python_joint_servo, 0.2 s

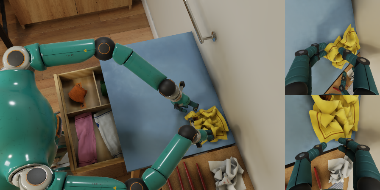R joints 102 46 -75 61 69 -58 44, 757 -170 812, 50 4 -87, 87 0 50, 29, tips 0 -24 146, 12 23 147, -12 23 147. L joints 118 26 -106 52 -88 40 26, 747 -15 809, 52 -20 -83, 69 -48 54, 30, tips 0 24 146, 12 -23 147, -12 -23 147. Torso joints 389. Base. Camera 324 -467 2180, 15 38 -91, 96 -26 5
right.servo_j([1.774, 0.795, -1.300, 1.072, 1.203, -1.018, 0.767])
right.gripper.move(0.029)
right.move_thumb(0.000, -0.024, 0.146)
right.move_index(0.012, 0.023, 0.147)
right.move_middle(-0.012, 0.023, 0.147)
left.servo_j([2.066, 0.461, -1.848, 0.906, -1.539, 0.692, 0.457])
left.gripper.move(0.030)
left.move_thumb(0.000, 0.024, 0.146)
left.move_index(0.012, -0.023, 0.147)
left.move_middle(-0.012, -0.023, 0.147)
torso.move(0.389)
base.move(0.000, 0.000, 0.000)

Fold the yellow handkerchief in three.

right.servo_j([1.764, 0.776, -1.298, 1.031, 1.204, -1.000, 0.744])
left.servo_j([2.041, 0.430, -1.835, 0.841, -1.523, 0.690, 0.412])
